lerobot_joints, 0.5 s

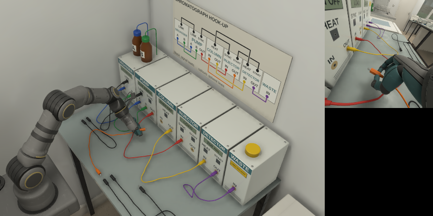R joints -9 39 13 90 126 -67 -11, 557 31 56, 49 -6 -87, -33 -94 -12, 2, tips 15 29 90, 15 48 91, 6 38 53. Torso joints 535. Base. Camera 20 -854 1163, 44 59 -68, 79 -61 -1
{"j1.pos": -8.7, "j2.pos": 39.0, "j3.pos": 13.2, "j4.pos": 89.6, "j5.pos": 126.0, "j6.pos": -66.9, "j7.pos": -10.8, "grip.pos": 2, "thumb_x.pos": 15.3, "thumb_y.pos": 29.0, "thumb_z.pos": 89.6, "index_x.pos": 15.3, "index_y.pos": 48.3, "index_z.pos": 91.2, "middle_x.pos": 5.6, "middle_y.pos": 38.2, "middle_z.pos": 52.7, "t1.pos": 535.4, "forward.pos": 0.0, "left.pos": 0.0, "turn_left.pos": 0.0}

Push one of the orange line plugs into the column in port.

{"j1.pos": -6.6, "j2.pos": 45.9, "j3.pos": 11.9, "j4.pos": 81.0, "j5.pos": 114.2, "j6.pos": -57.2, "j7.pos": -28.2, "grip.pos": 0, "thumb_x.pos": 17.1, "thumb_y.pos": 41.6, "thumb_z.pos": 82.9, "index_x.pos": 18.1, "index_y.pos": 36.6, "index_z.pos": 84.5, "middle_x.pos": 5.6, "middle_y.pos": 38.2, "middle_z.pos": 52.6, "t1.pos": 535.4, "forward.pos": 0.0, "left.pos": 0.1, "turn_left.pos": 0.0}
